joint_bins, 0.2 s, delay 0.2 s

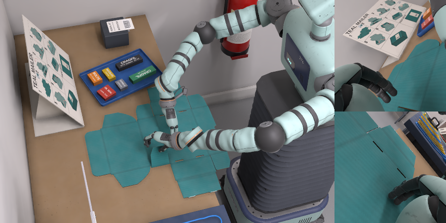R joints 70 30 -63 67 111 -62 -32, 561 -19 814, 5 1 -100, 8 100 1, 72, tips 13 -3 104, 17 82 105, 3 82 105. L joints 95 41 -111 78 4 -15 113, 651 62 862, 30 -18 -94, -74 58 -35, 35, tips 13 -14 104, 18 -62 105, 3 -62 105. Torso joints 227. Base. Camera 921 1069 2307, -19 -61 -77, -96 28 2

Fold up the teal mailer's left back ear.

128 128 128 128 128 128 128 234 128 128 128 128 128 128 128 128 128 124 118 124 117 132 131 126 111 127 127 128 128 128 128 128 128 128 128 128 128 128
